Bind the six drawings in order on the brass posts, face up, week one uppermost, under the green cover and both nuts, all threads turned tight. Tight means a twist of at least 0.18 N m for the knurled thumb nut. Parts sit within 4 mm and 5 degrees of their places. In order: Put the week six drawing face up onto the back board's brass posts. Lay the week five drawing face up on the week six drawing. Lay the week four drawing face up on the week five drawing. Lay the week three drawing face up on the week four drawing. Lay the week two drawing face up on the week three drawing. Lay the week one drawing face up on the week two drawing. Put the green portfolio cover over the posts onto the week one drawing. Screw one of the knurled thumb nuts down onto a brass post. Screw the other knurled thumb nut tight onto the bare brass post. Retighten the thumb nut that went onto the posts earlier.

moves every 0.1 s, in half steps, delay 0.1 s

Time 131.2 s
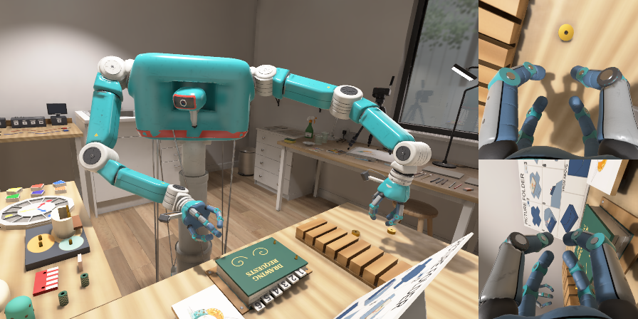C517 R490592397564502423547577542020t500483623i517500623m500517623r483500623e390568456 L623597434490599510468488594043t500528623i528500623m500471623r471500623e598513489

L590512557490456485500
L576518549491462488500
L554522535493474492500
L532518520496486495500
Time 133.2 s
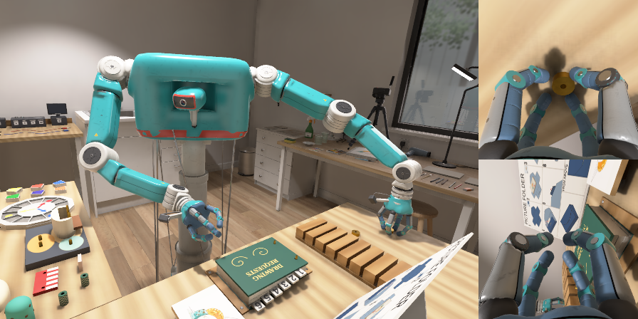C517 R490592397564502423547577542020t500483623i517500623m500517623r483500623e390568456 L640617448500600500436500577033t500527624i522500623m500480623r480500623e595527491

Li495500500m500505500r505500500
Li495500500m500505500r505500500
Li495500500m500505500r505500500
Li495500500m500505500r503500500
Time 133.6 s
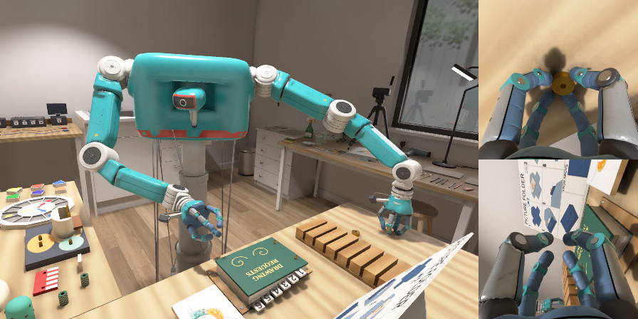C517 R490592397564502423547577542020t500483623i517500623m500517623r483500623e390568456 L640617449500600500436500577028t500527624i517500623m500485623r484500623e595527491

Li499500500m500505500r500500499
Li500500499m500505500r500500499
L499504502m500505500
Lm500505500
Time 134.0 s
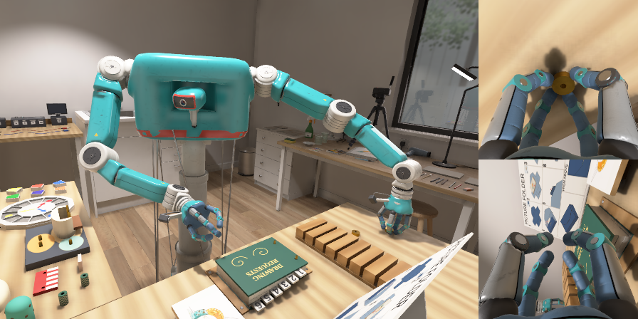C517 R490592397564502423547577542020t500483623i517500623m500517623r483500623e390568456 L640617448500600500436500577024t500527624i516500623m500490623r484500623e595527491

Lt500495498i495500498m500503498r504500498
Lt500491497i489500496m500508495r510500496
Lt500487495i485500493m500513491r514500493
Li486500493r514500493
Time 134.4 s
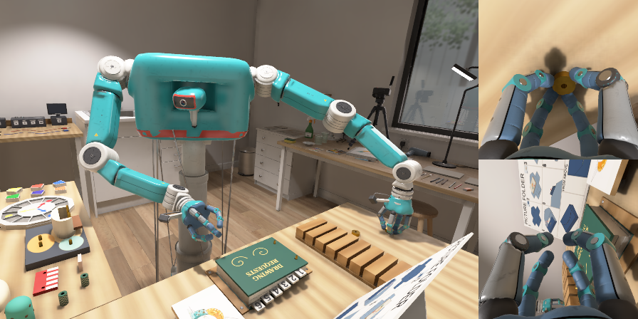C517 R490592397564502424547577542020t500483623i517500623m500517623r483500623e390568456 L640617448500600500436500577021t500526623i515500623m500492623r485500622e594527491

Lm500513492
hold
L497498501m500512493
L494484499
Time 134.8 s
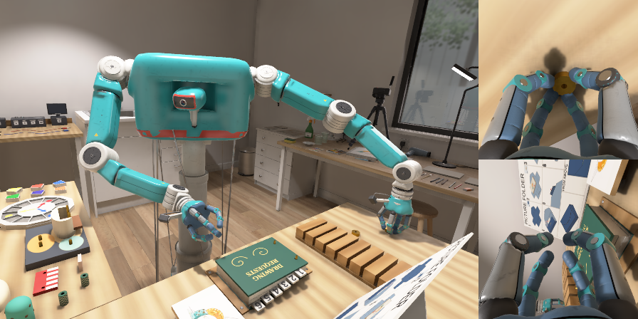C517 R490592397564502424547577542020t500483623i517500623m500517623r483500623e390568456 L640617448500600500436500577020t500526623i514500622m500492622r486500622e594528491

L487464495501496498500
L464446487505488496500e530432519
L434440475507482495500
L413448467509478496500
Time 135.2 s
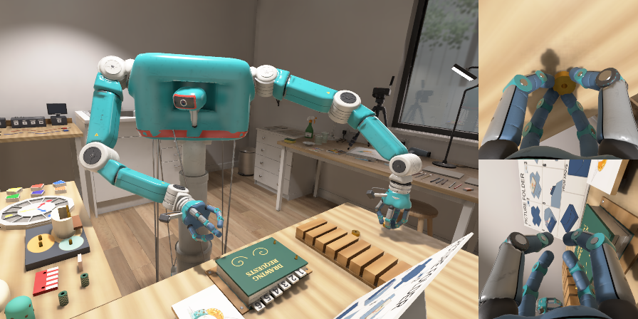C517 R490592397564502424547577542020t500483623i517500623m500517623r483500623e390568456 L634609446502600503432499573020t500526623i514500622m500493622r486500622e599519495

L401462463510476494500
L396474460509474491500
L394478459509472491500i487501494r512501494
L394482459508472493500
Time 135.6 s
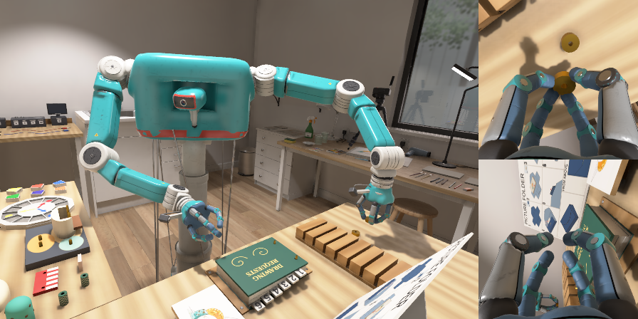C517 R490592397564502423547577542020t500483623i517500623m500517623r483500623e390568456 L609602436506599511418499557020t500526623i514500622m500493622r486500622e599509490

L395484462506472494500i487501494r512501494e478496453
L394484464501472494500i487501494r512501494e476494452
L393484466498470495500i487501493m500511494r512502494
L392486467497470498500i487502493r512502494
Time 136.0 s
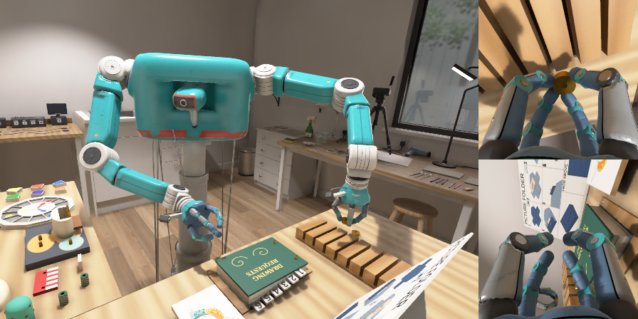C517 R490592397564502423547577542020t500483623i517500623m500517623r483500623e390568456 L589599428508599515409501541020t500526623i514500623m500493622r486500622e595508482

L392488467494470499500i487502493r512502494
L391488469491470500500i487502493r512502494
L392488472490470501500i487502493r512502494
L391492474487468502500i487502493r512502494e467506461
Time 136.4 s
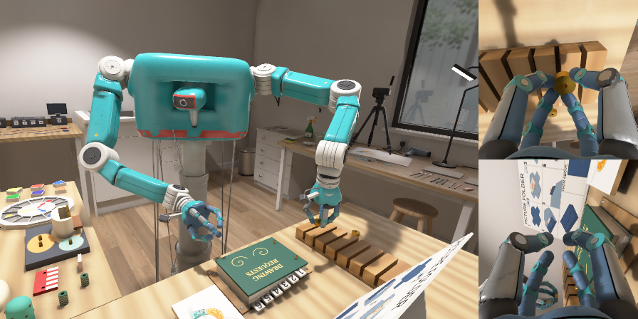C517 R490592397564502423547577542020t500483623i517500623m500517623r483500623e390568456 L565597421505599511402503520020t500526623i514500622m500493622r486500622e589509473

L394494473486468504500i487502493r512502494
L402498475488470505500i487502493r512502494
L413502479489474503500i487502493r512502494
L435510485492480502500i487502493r512502494
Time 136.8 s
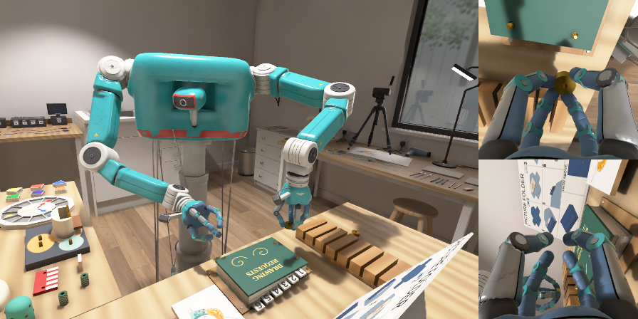C517 R490592397564502423547577542020t500483623i517500623m500517623r483500623e390568456 L540597414501600502400501494020t500526623i514500622m500493622r486500622e580513464

L457514490494488503500i487503493r512503494
L480510498496494503500i487503493r512503494
L495502502i487503493r512503494
L499498502500500500500i487503493r512503494
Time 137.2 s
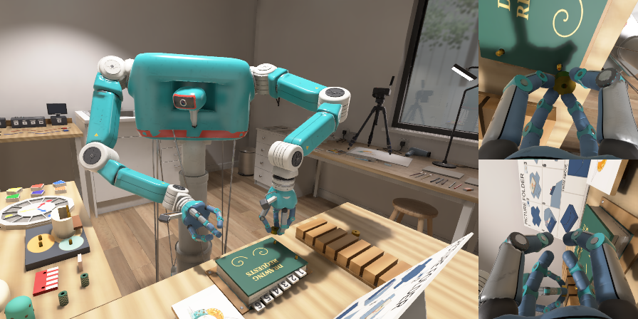C517 R490592397564502423547577542020t500483623i517500623m500517623r483500623e390568456 L534600413500600500401500488020t500526623i514500622m500493622r486500622e577515462

Li487503493r512503494
Li487503493m500510494r512503494
L502498501i487503493r512503494
L503502499i487503493r512503494
L501506498i487503493r512503494
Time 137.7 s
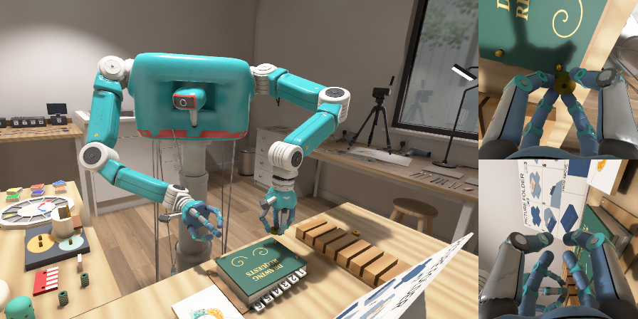C517 R490592397564502424547577542020t500483623i517500623m500517623r483500623e390568456 L534600412500600500401500488020t500526623i514500622m500493622r486500622e577516462

L499506497i487503493r512503494
L499506497i487503493r512503494
L501506498i487503493m499510495r512503494
L501506498i487503493r512503494
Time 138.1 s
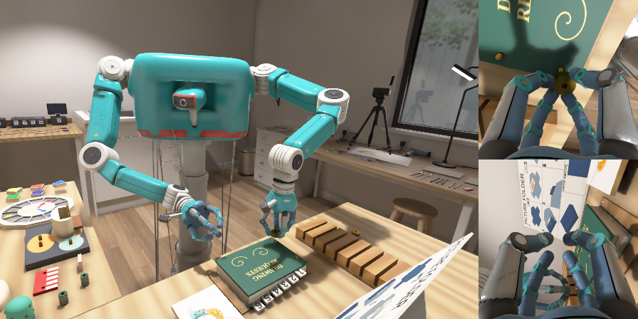C517 R490592397564502423547577542020t500483623i517500623m500517623r483500623e390568456 L534602412500600500401500488020t500526623i514500622m500493622r486500622e576517462

L501508498i487503493r512503494
L501508498i487503493r512503494
L500508500i487503493r512503494
L499508502i487503493r512503494
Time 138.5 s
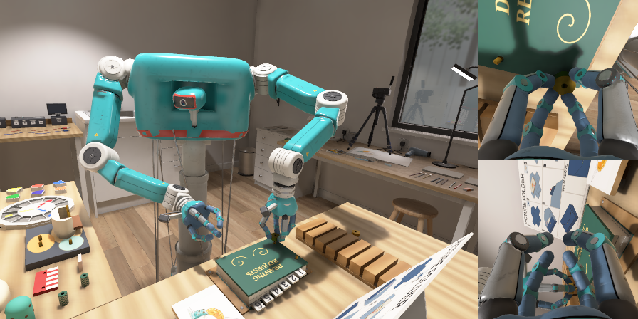C517 R490592397564502423547577542020t500483623i517500623m500517623r483500623e390568456 L535604411500600500401500488020t500526623i514500622m500492623r486500622e575519461

L499508502i487503493m499509495r512503494e494500494
L499508502i487503493m499509495r512504494
L499506502i487504493m499509495r512504494
L499506502i487504493m499509495r512504494
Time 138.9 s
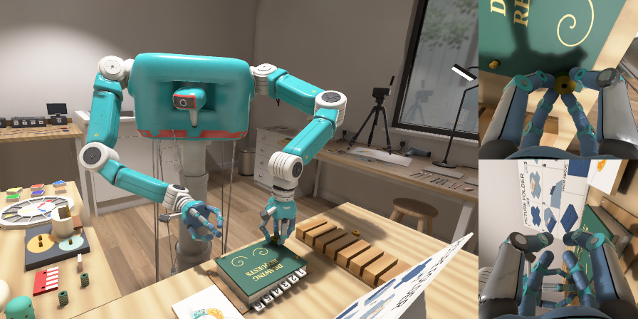C517 R490592397564502424547577542020t500483623i517500623m500517623r483500623e390568456 L535606411500600500401500488020t500526623i514500622m500492623r486500622e574519461

L499506502i487504493m499509495r512504494
L499496502i487504493m499509495r513504494
Li487504493m499509495r513504494
Li487504493m499509495r512504494
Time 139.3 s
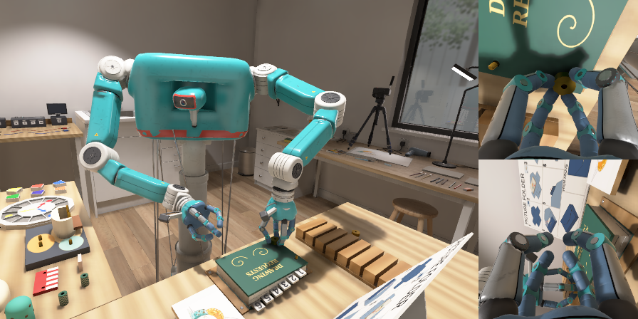C517 R490592397564502423547577542020t500483623i517500623m500517623r483500623e390568456 L535607411500600500401500488020t500526623i514500622m500492623r486500622e574519461

L499498502i487504493m499509495r513504493
Li487504493m499509495r513504493
Lt500488495i487504493m499509495r513504493
L499498502500504500500t500486495i486504493r513504493
L501498498501540498500i486504492m499510494r514504492
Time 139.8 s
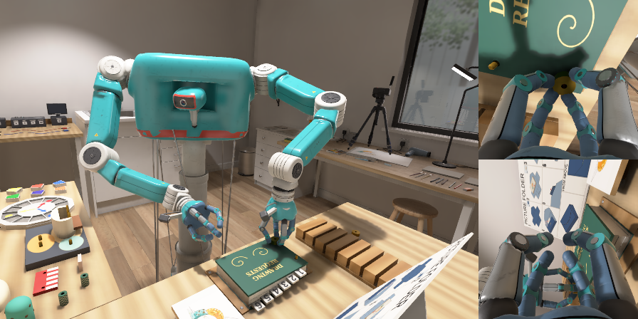C517 R490592397564502423547577542020t500483623i517500623m500517623r483500623e390568456 L535607411500600500401500489020t500526623i514500622m500492623r486500622e574519461

L498498495501586498500i485504492m499511494r514504493
L497498494501608498500i485504492m499511494r514504493
L495498493502614501500i485504492m499510494r514504493e488490489
L494498494502616501500i485504492m499510494r514504492e490490490
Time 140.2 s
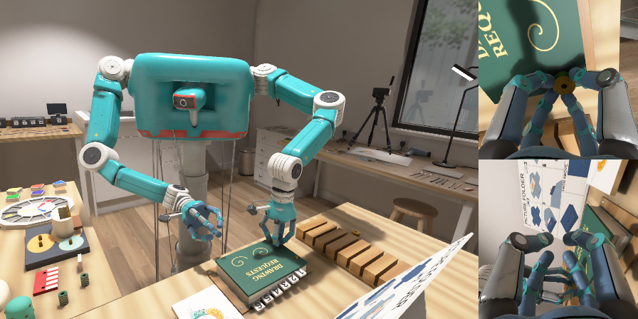C517 R490592397564502423547577542020t500483623i517500623m500517623r483500623e390568456 L534607409500600500420500559020t500526623i514500622m500492623r486500622e572518459

L491498495500616500500i486504492m499510494r514504492e490494490
L490498497500616500500i486504492m499510494r514504492e490496492
L491498500500616500500i486504492m499510494r514504492e492496493
L490498501500616500500i486504492m499510494r514504492e492496493
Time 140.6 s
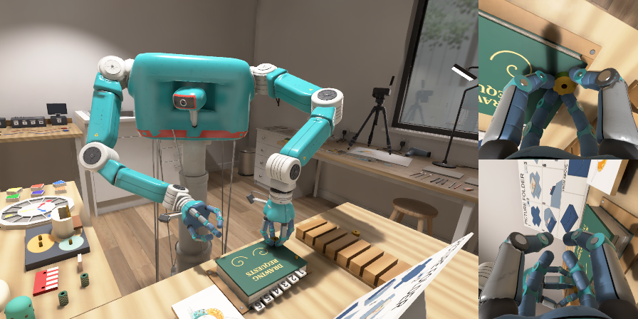C517 R490592397564502423547577542020t500483623i517500623m500517623r483500623e390568456 L532607408500600500495500600020t500526623i514500622m500492622r486500622e570517457

L491498504501618498500i486504492m499510494r514504492e492496493
L492498507503616499500i486504492m499510494r514504492e494494494
L492498507502616501500i486504493m499510495r514504493e497494496
L494498510502616501500i486504493m499510495r514505493e499494497
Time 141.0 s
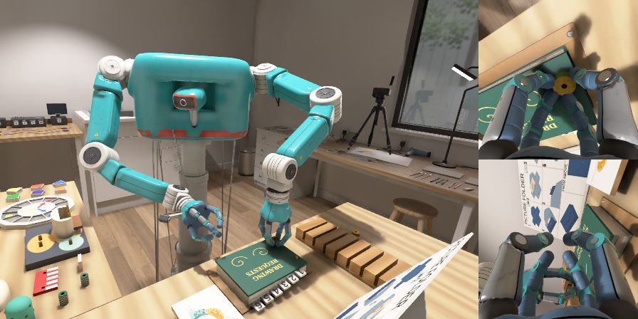C517 R490592397564502424547577542020t500483623i517500623m500517623r483500623e390568456 L531607409501600501566499575020t500526623i514500622m500492622r486500622e569516456

L496498511500616500500t500486494i486505493m499509495r514505493e501494498
L499498511500616500500i486505492m499510494r515505492e501494498
L500498512502616501500i486505492m499510494r515505492
L501498510502616501500i486505492m499510494r515505492
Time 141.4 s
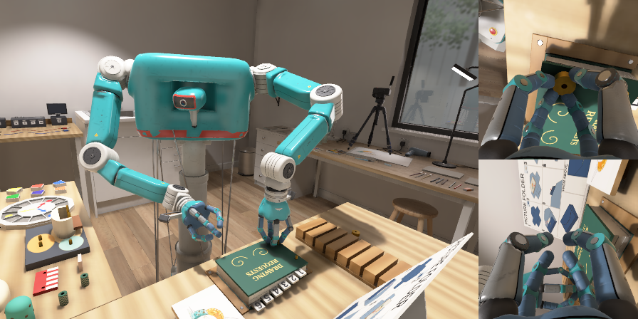C517 R490592397564502423547577542020t500483623i517500623m500517623r483500623e390568456 L530607411500600500599500485020t500526623i514500622m500492622r486500622e570514456

L503498511500616500500i486505493m499509495r515505492
L506498510500616500500i486505492m499509495r514505492e503490499
L507498508503614499500i486505492m499509495r514505492
L508498507503614499500i486505492m499509495r514505492
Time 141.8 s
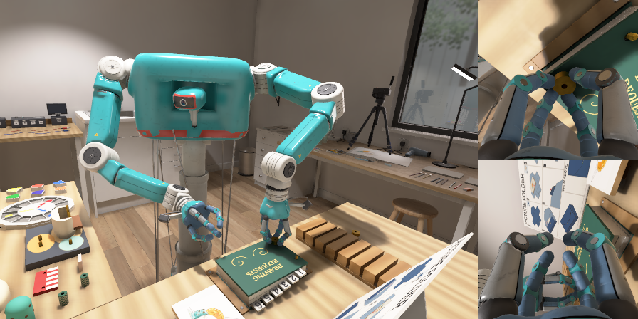C517 R490592397564502423547577542020t500483623i517500623m500517623r483500623e390568456 L531607412500600500561500421020t500526623i514500622m500492622r486500622e571512456

L510498506502616501500t500488495i488503494m499508496r512503494
L510498503502616501500t500495499i495502498m500503499r505502498e501492498
L509498500500610500500t500501500i501500500m500499500r499500500
L503496502500538500500t500502500i502500500m500498500r498500500
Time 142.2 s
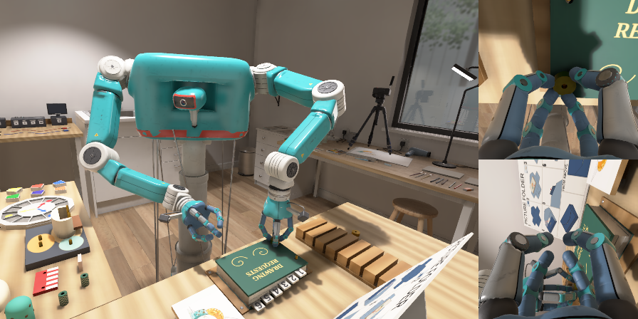C517 R490592397564502424547577542020t500483623i517500623m500517623r483500623e390568456 L533607413500600500478500402021t500526623i514500622m500492623r486500622e571511456

L496496503500444500500t500503500i503500500m500497500r497500500
L494496499500396500500m500497500
L493496492498386499500r498500500e493504496
L497496489498384499500e493502496
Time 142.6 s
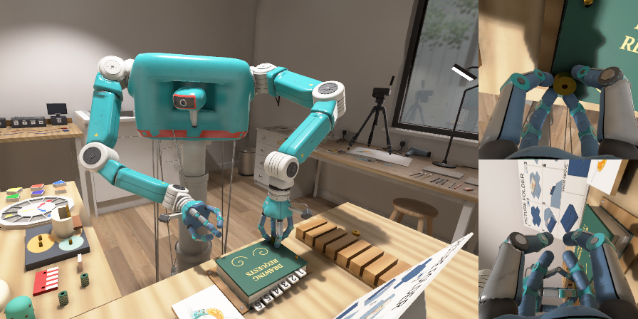C517 R490592397564502424547577542020t500483623i517500623m500517623r483500623e390568456 L532607412500600501529500404028t500530624i517500622m500489623r482500623e571512456

L501496489498384499500t500497500e495504497
L502496492498384499500t500495500e499508502
L500496496498384499500m500503499r501500499e501506503
L500498500497384501500m500503498
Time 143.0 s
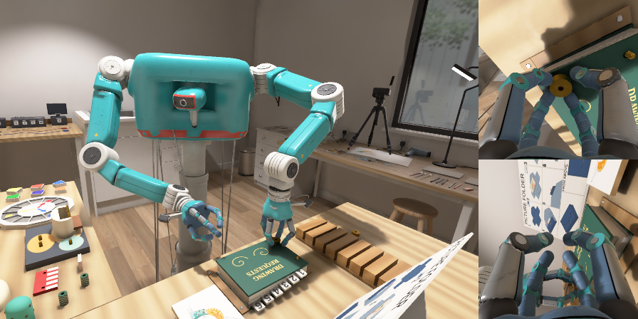C517 R490592397564502423547577542020t500483623i517500623m500517623r483500623e390568456 L532606411501600501588500452027t500526624i518500623m500486624r481500623e571513456

L502498501498386499500
L502498501498384499500t500499500m500504498e500502500
L502498501498384499500m500504498
L502498501500384500500r503500499
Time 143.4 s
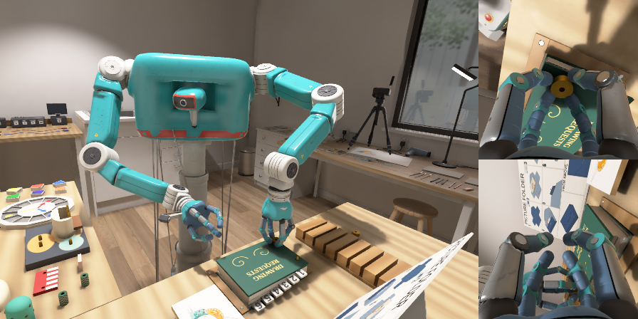C517 R490592397564502424547577542020t500483623i517500623m500517623r483500623e390568456 L532607410500600500589500547025t500524623i518500623m500486623r480500623e571514457

L503498504500384500500m500505498
L502498505498384499500r504500499e503502504
L503498506498384499500
L501498507500386500500m500507497r505500499
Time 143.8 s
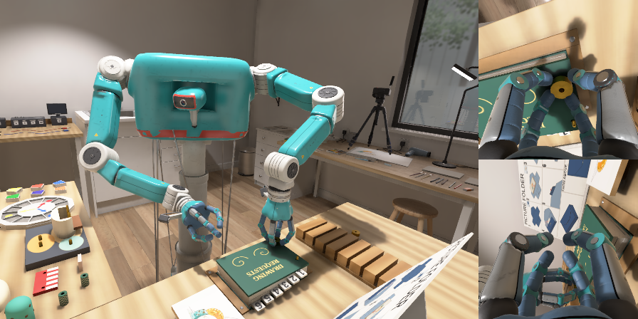C517 R490592397564502423547577542020t500483623i517500623m500517623r483500623e390568456 L532606410501600500520500598025t500524623i518500623m500485623r480500623e571515458

L501498507500386500500r505500498e503508504
L501498507500384500500m500508496r505500498
L499498506500384500500r505500498
L497498505500384500500m500509496r505500498e503506504
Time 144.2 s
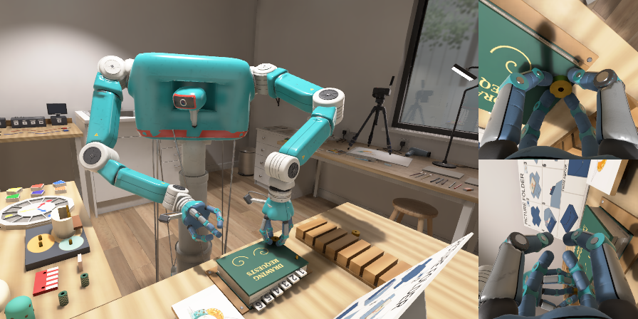C517 R490592397564502424547577542020t500483623i517500623m500517623r483500623e390568456 L533606410501600500447500585025t500524623i518500623m500486623r481500623e572517458

L496498507498384499500m500509496
L494498506497384501500r505500498
L493498505499384502500t500497500i499500501m500505498r502500500e502510505
L493498505499386502500t500494499i496500500m500502499r499500500e499508502
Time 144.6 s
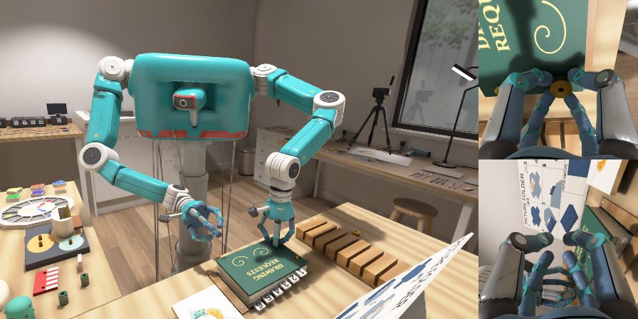C517 R490592397564502423547577542020t500483623i517500623m500517623r483500623e390568456 L533607410501600500401501512025t500524623i518500623m500486623r481500622e573519459

L491498504497388501500t500494500m500501500r499500501e499510502
L492498502497424501500t500494500i495500500m500501500
L492498502500470500500t500498499i495500498m500508497r506500498
Lt500494496i489500494m500516492r514500494
